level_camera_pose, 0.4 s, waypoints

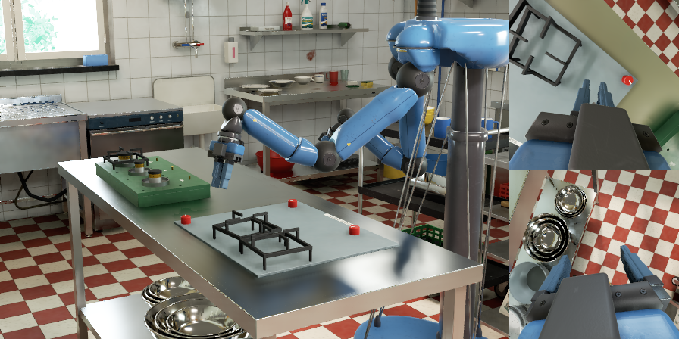R 249 615 2796, -48 82 31, 54 0 84, 94. L -108 509 2009, -20 94 -29, -84 -1 55, 19. Base. Camera 650, 0 23 97, 100 1 0
R562654949452582531554500584094 L473627752480594471416499555019 B500500500

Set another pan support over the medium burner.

L487627729487592463401491515019
